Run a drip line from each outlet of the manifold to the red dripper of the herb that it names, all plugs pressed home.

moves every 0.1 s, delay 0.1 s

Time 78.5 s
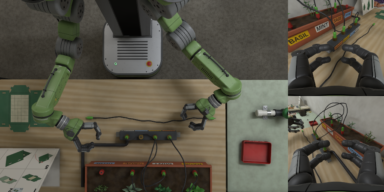C588 R441752208579536450447499415026t519479630i518521631m482521631r482479631e409754311 L542773228433545441434502575026t519521631i518479631m482479631r482521631e530746320

R491556513521487532500 L524510510516510475500
R493547517517486534500 L526509504516513472500
R493534520514485535500 L526508499515517471500
R492519523511484534500 L525505493514521470500
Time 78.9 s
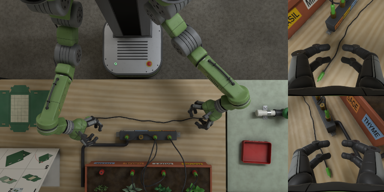C588 R436777216554583483466503406026t519479630i518521631m482521631r482479631e411748300 L555779231451581468452505588026t519521631i518479631m482479631r482521631e537739310

R490506524508483532500 L522501489513524470500
R488497525505482531500 L521494493511524470500
R488494524503482528500 L520492500509523471500
R490503519502485522500e512491508 L517502504506518476500
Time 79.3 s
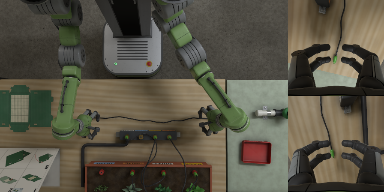C588 R431778226515599498490500401026t519479630i518521631m482521631r482479631e417742300 L566779229484599495487503599026t519521631i518479631m482479631r482521631e537734297

R493516513502489515500e508500508 L511515504504512483500e494510497
R496522508501494508500e504506506 L505521503502506491500
R498519503500498503500 L501519502
R499511501 L499511501500501499500
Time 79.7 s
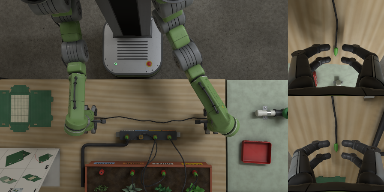C588 R428785229500600500500500400026t519479630i518521631m482521631r482479631e419743303 L569785230500600500498500600026t519521631i518479631m482479631r482521631e535737297

R500503501
hold
hold
R500506501 L499506501e499499501
